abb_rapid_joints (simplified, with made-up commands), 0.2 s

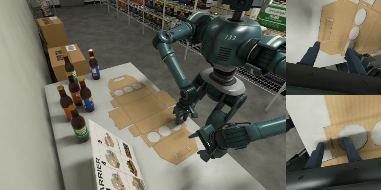R joints 93 -11 -123 83 -82 57 0, 366 97 812, 0 0 -100, 100 2 0, 46. L joints 103 63 -123 92 -53 57 13, 469 284 914, 3 -50 -86, 1 -86 50, 60. Torso joints 403. Base. Camera 858 487 1507, -39 -65 -65, -86 51 1
T_ROB_R: MoveAbsJ [92.7,-10.6,-123.2,83.5,-82.3,57.1,-0.1], v10, fine, tool0;
T_ROB_R: g_MoveTo 45.6;
T_ROB_L: MoveAbsJ [102.6,62.8,-122.7,92.4,-53.3,56.6,13.0], v10, fine, tool0;
T_ROB_L: g_MoveTo 60.3;
Set_torso [403.1];
Set_base [0.0,0.0,0.0];

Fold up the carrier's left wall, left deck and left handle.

T_ROB_R: MoveAbsJ [92.7,-10.7,-123.3,83.5,-82.3,57.0,0.0], v10, fine, tool0;
T_ROB_R: g_MoveTo 5.6;
T_ROB_L: MoveAbsJ [102.7,62.8,-122.7,92.3,-53.3,56.7,13.0], v10, fine, tool0;
Set_base [0.0,-0.1,0.0];
